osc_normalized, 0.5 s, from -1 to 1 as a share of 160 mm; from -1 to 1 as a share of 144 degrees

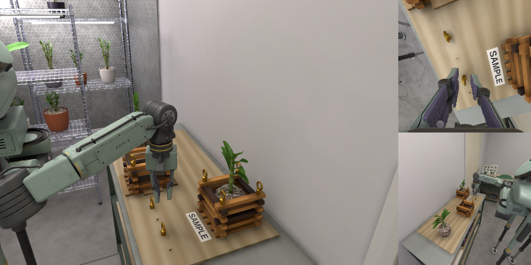R 579 -251 948, 0 0 -100, 94 -33 0, 22. Base. Camera 396 -921 1454, 37 84 -41, 92 -39 2

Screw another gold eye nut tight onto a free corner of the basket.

[-0.082, -0.226, -0.225, 0.001, 0.000, 0.102, 0.63, 0.000, 0.000, 0.000]
